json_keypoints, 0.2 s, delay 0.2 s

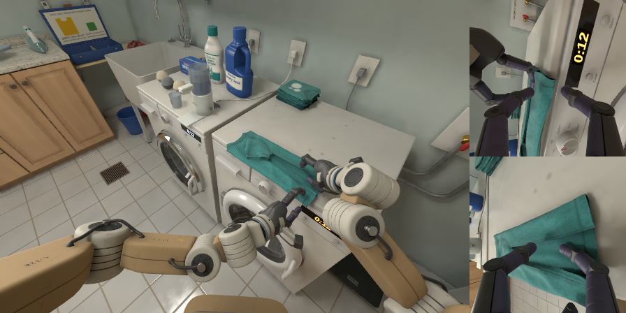R 480 -199 31, 70 13 -70, -57 -50 -66, 34, tips 0 -25 146, 0 25 146. L 392 -166 4, 62 -73 -29, -37 5 -93, 40, tips 0 28 146, 0 -28 146. Base. Head 3 46. Camera 105 3 479, 69 4 -72, 5 -100 0
{"right": {"points": [396.3, -214.1, 115.2, 495.5, -185.6, 48.4, 465.0, -212.3, 13.2], "thumb": [0.0, -25.2, 146.3], "index": [0.0, 25.1, 146.2]}, "left": {"points": [316.9, -79.2, 38.6, 380.5, -165.0, -23.6, 402.8, -167.8, 31.9], "thumb": [0.0, 28.3, 146.3], "index": [0.0, -28.2, 146.5]}, "base": [0.0, 0.0, 0.000], "head": [0.051, 0.799]}

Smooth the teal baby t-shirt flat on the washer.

{"right": {"points": [396.1, -214.0, 114.7, 496.6, -184.4, 49.4, 463.5, -213.3, 11.2], "index": [0.0, 29.7, 146.9]}, "left": {"points": [325.6, -85.4, 39.6, 389.3, -171.2, -22.6, 411.6, -174.0, 32.7], "thumb": [0.0, 28.4, 146.3], "index": [0.0, -28.1, 146.5]}}
